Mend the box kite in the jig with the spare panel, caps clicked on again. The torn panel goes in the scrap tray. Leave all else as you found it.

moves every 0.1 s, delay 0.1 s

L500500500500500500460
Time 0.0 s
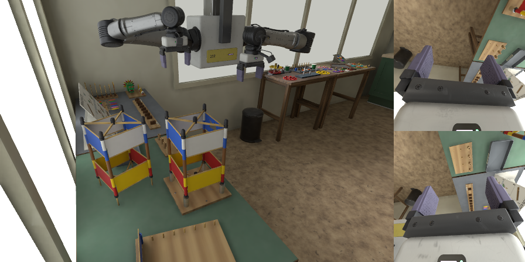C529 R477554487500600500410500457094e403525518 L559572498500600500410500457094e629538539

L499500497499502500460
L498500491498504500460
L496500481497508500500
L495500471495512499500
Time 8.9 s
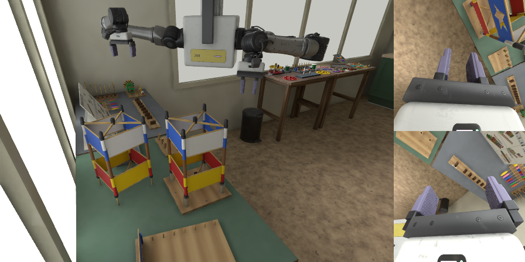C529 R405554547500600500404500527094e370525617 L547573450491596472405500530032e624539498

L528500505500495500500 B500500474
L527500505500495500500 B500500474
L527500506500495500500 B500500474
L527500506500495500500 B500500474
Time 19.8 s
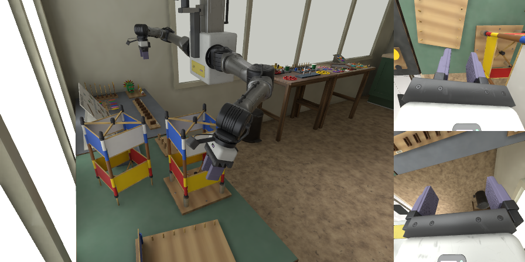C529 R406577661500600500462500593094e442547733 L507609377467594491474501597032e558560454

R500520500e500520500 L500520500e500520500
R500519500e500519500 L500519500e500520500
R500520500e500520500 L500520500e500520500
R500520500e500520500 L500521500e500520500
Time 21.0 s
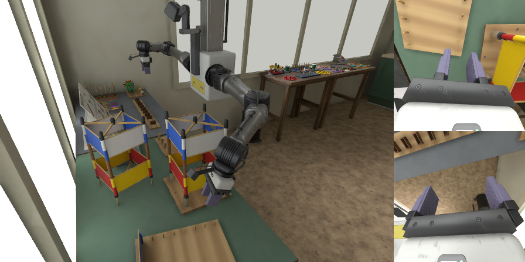C529 R406603661500600500462500593094e442573733 L507635377467594491474501597032e558586454

R500519500e500519500 L500519500e500519500
R500519500e500520500 L500519500e500519500
R500518500e500519500 L500518500e500519500
R500519500e500519500 L500519500e500519500
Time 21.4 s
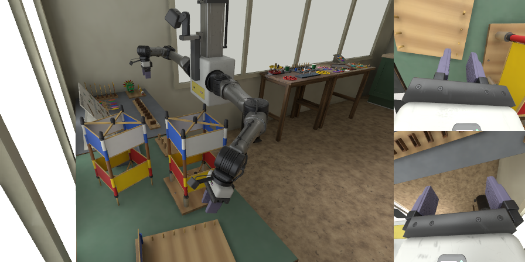C529 R406611661500600500462500593094e442581733 L507644377467594491474501597032e558595454

R500519500e500519500 L500519500e500519500
R500519500e500519500 L500519500e500519500
R500518500e500518500 L500518500e500519500
R500515500e500517500 L500515500e500519500
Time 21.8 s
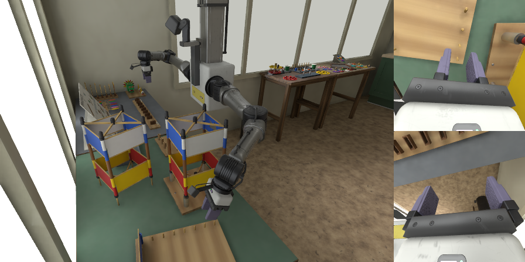C529 R406621661500600500462500593094e442589733 L507653377467594491474501597032e558603454

R500511500e500515499 L500511500e501517500
R500507500e500510500 L500507500e500510500
hold
hold
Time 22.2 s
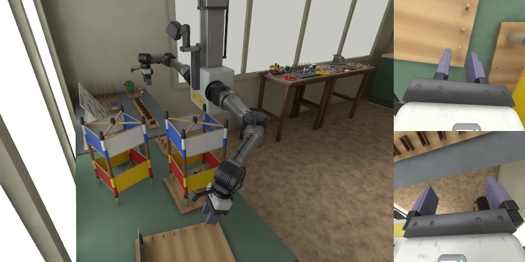C529 R406624661500600500462500593094e441595733 L507657377467594491474501597032e559609454

L500506500
L500511501
L500516501
L500518501
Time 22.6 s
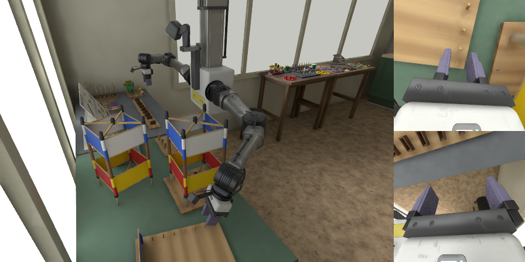C529 R406625661500600500462500593094e441595733 L507659377467594491474501597032e559610454

L500516500
L500513500501500500500
L500507500
hold
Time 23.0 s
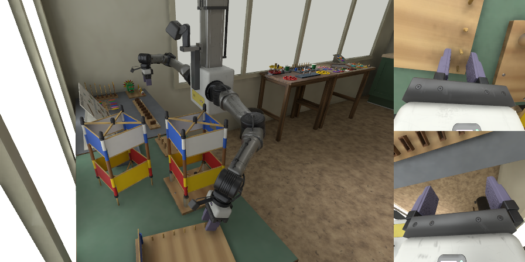C529 R406625661500600500462500593094e441595733 L507666377467594491474500597032e558611454

hold
L500500500500500500468
hold
hold
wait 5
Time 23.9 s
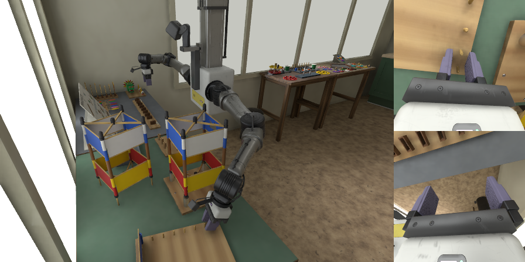C529 R406625661500600500462500593094e441595733 L507666377467594492474500597022e557611454

hold
hold
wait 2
L500500500500501500500
L499500501500503500500
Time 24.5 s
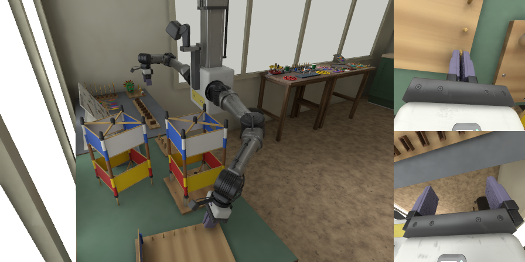C529 R406625661500600500462500593094e441595733 L507666377467594492474500597005e557611454

L499500501500505500500
L499500502500506500500
L498501502500506501500
hold
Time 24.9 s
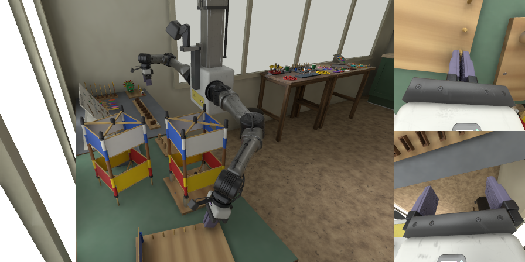C529 R406625661500600500462500593094e441595733 L507666377467594493477500597005e557611454

hold
L498500501500505501500
L498500501500508501500
L498500501500511501500
